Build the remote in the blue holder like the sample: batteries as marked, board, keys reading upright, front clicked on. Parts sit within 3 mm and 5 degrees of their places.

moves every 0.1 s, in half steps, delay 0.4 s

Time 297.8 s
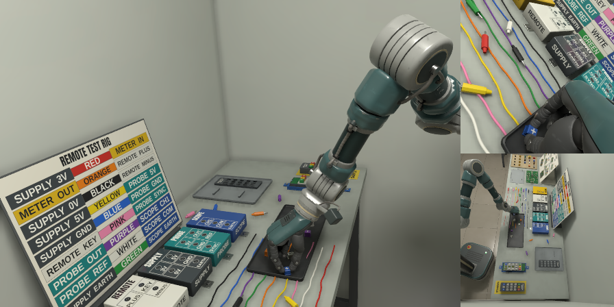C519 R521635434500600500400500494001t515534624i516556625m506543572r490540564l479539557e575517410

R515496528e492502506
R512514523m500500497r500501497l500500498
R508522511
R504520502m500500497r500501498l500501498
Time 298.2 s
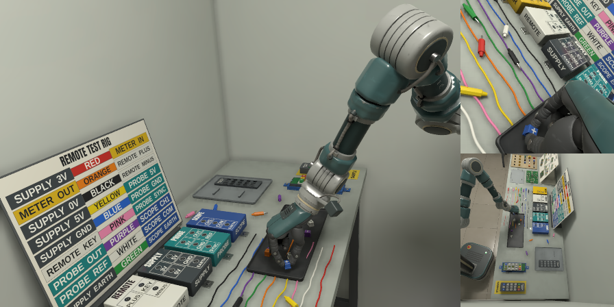C519 R522630435500600500400500494001t515534624i516557625m506544569r490540561l479540555e576513412

R503516500
R503508500
R503504500m500501498r500501499l500501499
hold
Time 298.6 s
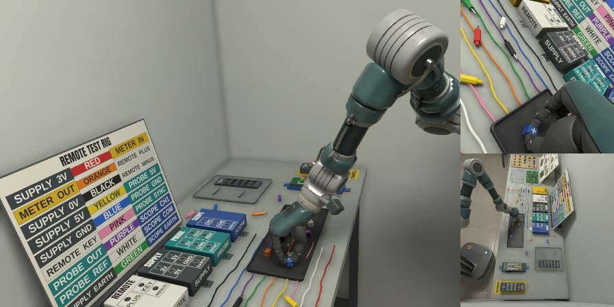C519 R523633439500600500400500494001t515534624i516557625m506544566r490541558l479540552e574514412

hold
hold
Rt501507498i501493498
Rt500499500i500499500
Ri500501500
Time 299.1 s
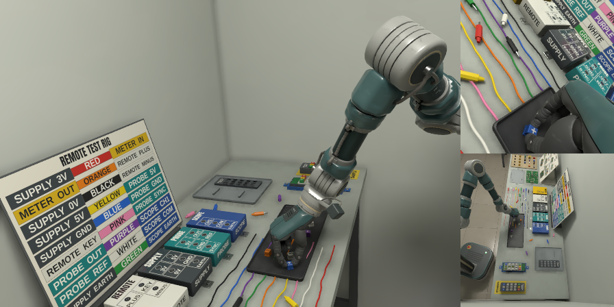C519 R523635439500600500400500494001t515534624i516557625m506545563r490542556l478542551e573517411

Rt500498500i500501500
Rt500498500i500502500
Rt500498500i499503500
Rt500496500i499506499m500499504r500500503l500499503
Rt500498500r500499504
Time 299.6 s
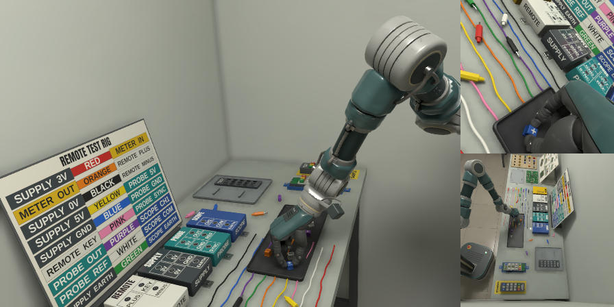C519 R523635439500600500400500494004t515532624i516558626m506545563r490542556l478542551e573517411

Ri500504500m500499508r500497505l501498506
Rm500500505r500499506
Rm500500504l500500503
R503498500m500500502r500501503l500500502
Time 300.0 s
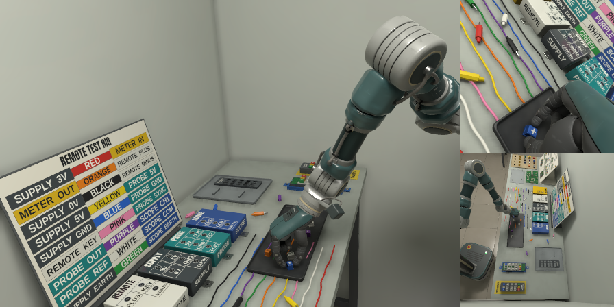C519 R523635439500600500400500494009t515529624i515562625m507544565r490542558l478541552e573517411

Rm500500502r500500502l500500502
Rm500500502
R503496500m500500502
Rm500500502
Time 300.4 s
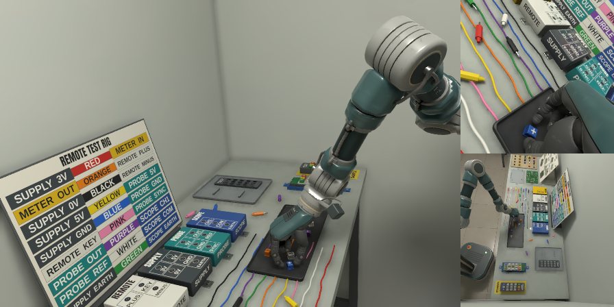C519 R523635439500600500400500494011t515529624i515565626m507543571r490540564l478540558e573517411

R503494500
hold
R503494500
hold
R502494499
hold
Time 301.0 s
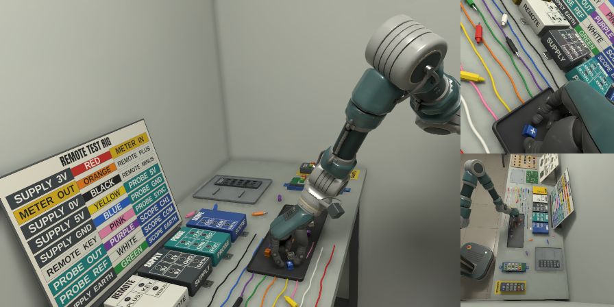C519 R523635439500600500400500494010t515529624i515565626m507543574r491540566l479540559e573517411

R502494499
R503494500
hold
R503496500
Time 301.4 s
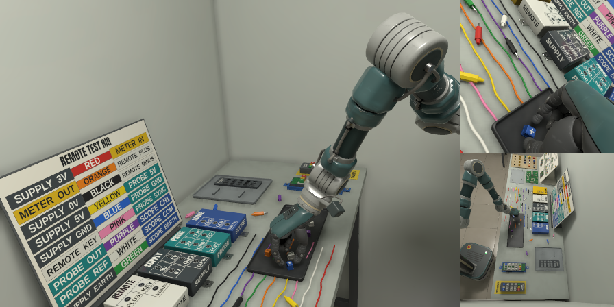C519 R523634439500600500400500494010t515529624i515565626m507543574r491540566l479540559e574516411

R503496500
R503494500
R503494500
R501494502
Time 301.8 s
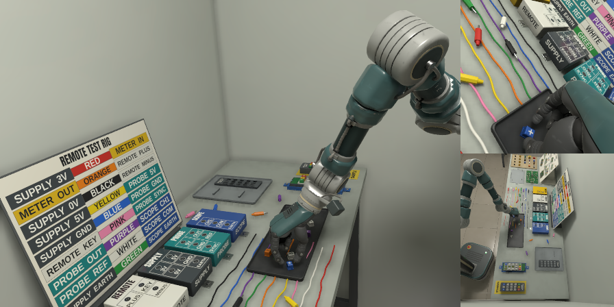C519 R523633439500600500400500494010t515529624i515565626m507543574r491540566l479540559e574515412

R501494502
hold
R502496499
R504496499
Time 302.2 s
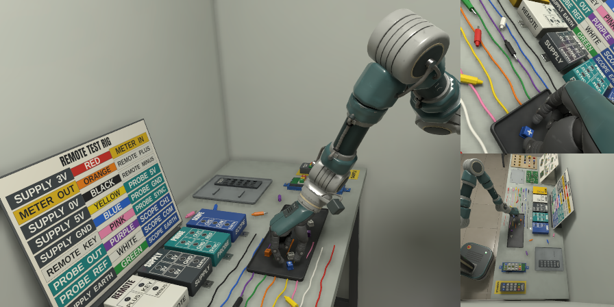C519 R523632439500600500400500494010t515529624i515565626m507543574r491540566l479540559e575514412

R504494499
R503494500
hold
R503496500
